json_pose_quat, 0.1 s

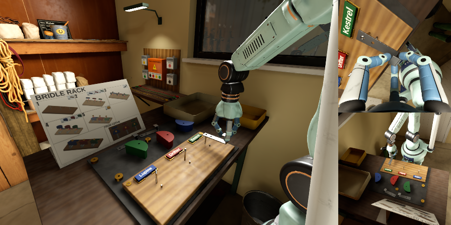R 263 -78 111, -4 -3 -100, -96 -26 5, 22, tips 0 -17 145, 17 10 146, -18 10 146. Base. Camera -48 410 446, 75 -52 -41, -56 -83 0
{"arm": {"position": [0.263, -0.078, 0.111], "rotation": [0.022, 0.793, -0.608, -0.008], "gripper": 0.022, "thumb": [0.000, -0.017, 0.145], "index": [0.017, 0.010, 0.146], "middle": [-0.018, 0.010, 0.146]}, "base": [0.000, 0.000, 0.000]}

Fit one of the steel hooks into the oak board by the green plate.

{"arm": {"position": [0.262, -0.078, 0.100], "rotation": [0.025, 0.791, -0.612, -0.012], "gripper": 0.008, "thumb": [0.000, -0.013, 0.143], "index": [0.006, 0.006, 0.141], "middle": [-0.007, 0.006, 0.142]}}
